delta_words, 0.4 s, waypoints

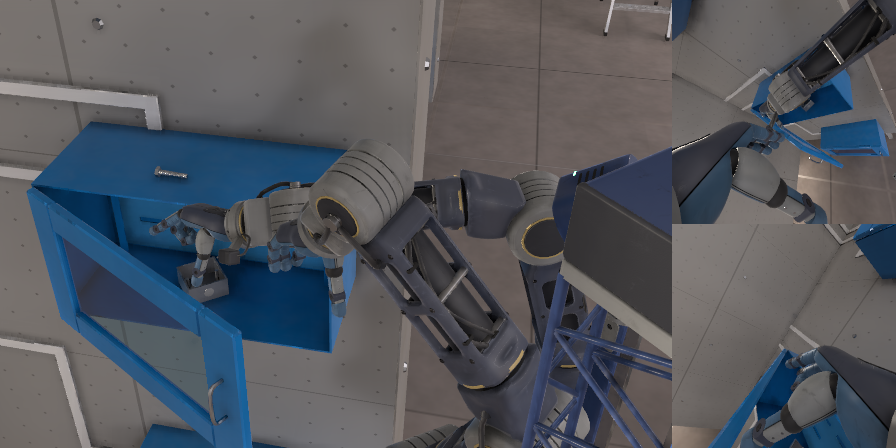R -232 718 911, -57 82 -1, -65 -44 61, 61, tips 13 -10 103, 13 89 104, 5 36 62, -9 34 55. L -24 585 690, 0 100 0, 54 0 -84, 81, tips 13 10 103, 18 -89 104, 3 -89 105, -11 -90 102. Camera 2234, 0 59 81, 100 0 0

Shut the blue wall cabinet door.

R left 58 down 10 near 55 tipaway 10 ccw 10 tipleft 1 close 1t500501501i500500500m500500500r500500500 L right 0
